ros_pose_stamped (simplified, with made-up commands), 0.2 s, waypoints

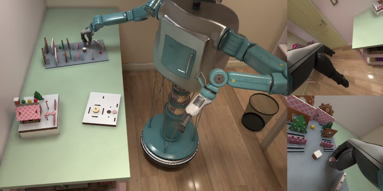R 176 -738 56, -1 0 -100, 27 -96 0, 15, tips 15 32 124, 21 62 125, 5 63 125. L 412 294 313, 0 0 -100, -100 0 0, 96, tips 15 12 123, 21 -106 124, 4 -106 125. Base. Camera 1052 567 1162, -52 -44 -73, -69 73 6
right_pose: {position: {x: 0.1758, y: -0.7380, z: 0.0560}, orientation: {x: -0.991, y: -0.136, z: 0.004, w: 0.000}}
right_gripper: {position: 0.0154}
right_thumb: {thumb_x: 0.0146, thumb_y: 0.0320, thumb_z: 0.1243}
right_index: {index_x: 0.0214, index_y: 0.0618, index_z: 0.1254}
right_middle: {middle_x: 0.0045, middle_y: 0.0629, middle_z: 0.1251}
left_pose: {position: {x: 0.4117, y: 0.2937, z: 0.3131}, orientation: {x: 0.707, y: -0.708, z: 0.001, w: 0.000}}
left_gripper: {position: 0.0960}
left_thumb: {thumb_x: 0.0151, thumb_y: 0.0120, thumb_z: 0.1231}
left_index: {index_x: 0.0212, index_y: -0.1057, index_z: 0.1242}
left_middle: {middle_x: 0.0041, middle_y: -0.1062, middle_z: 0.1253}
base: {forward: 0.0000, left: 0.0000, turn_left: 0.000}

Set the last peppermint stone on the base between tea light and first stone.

right_pose: {position: {x: 0.1799, y: -0.7307, z: 0.1068}, orientation: {x: -0.990, y: -0.141, z: 0.000, w: -0.003}}
right_gripper: {position: 0.0013}
right_thumb: {thumb_x: 0.0157, thumb_y: 0.0431, thumb_z: 0.1213}
right_index: {index_x: 0.0205, index_y: 0.0551, index_z: 0.1237}
right_middle: {middle_x: 0.0046, middle_y: 0.0594, middle_z: 0.1236}
base: {forward: -0.0001, left: 0.0006, turn_left: 0.001}
